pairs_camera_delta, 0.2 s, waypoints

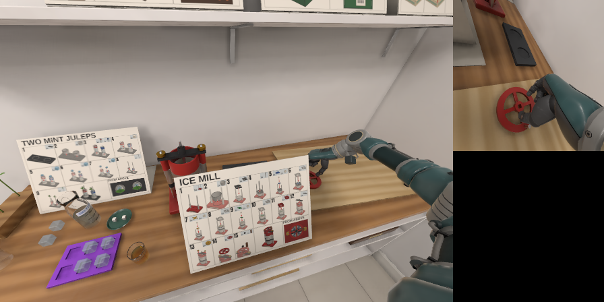R 395 93 703, -1 80 60, -81 -35 46, 25, tips 15 19 125, 15 74 125, 6 43 75, -10 40 66, -22 39 60. Base. Head -14 37. Camera 573, 0 -79 -61

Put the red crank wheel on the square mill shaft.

position x=+0 y=+2 z=+3 rotation rx=+0.2 ry=+0.1 rz=-0.2 grip=+1 thumb thumb_x=+0 thumb_y=+0 thumb_z=+0 index index_x=+0 index_y=+0 index_z=+0 middle middle_x=+0 middle_y=-1 middle_z=+0 ring ring_x=+0 ring_y=+0 ring_z=+0 little little_x=+0 little_y=+0 little_z=+0 | base forward=+0 left=+0 turn_left=+0.0
